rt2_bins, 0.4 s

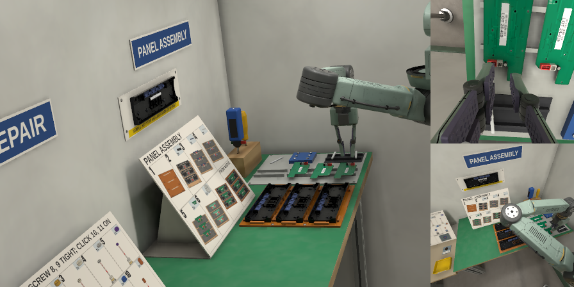R 517 -132 60, 0 -3 -100, 98 19 -1, 18. Base. Camera -59 1842 694, 45 -85 -27, -89 -44 -13

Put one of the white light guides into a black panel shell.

0 128 66 128 135 128 131 216 128 128 128
